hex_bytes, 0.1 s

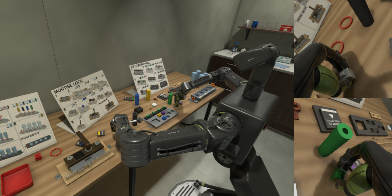R 292 671 1112, 0 100 0, -3 0 100, 21, tips 15 28 124, 24 64 125, 6 64 125, -10 41 57, -22 42 52. L -111 674 705, 0 100 1, 30 0 -95, 17, tips 15 -32 124, 23 -63 125, 6 -64 125, -10 -43 56, -22 -42 51. Base. Camera 703, 3 50 87, 100 -7 0

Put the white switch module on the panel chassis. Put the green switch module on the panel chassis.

7FF8017E7800800800F0D8008008008008008008008008008008008008008008008007FF7E2800800800F9D800800800800800800800800800800800800800800800800800800
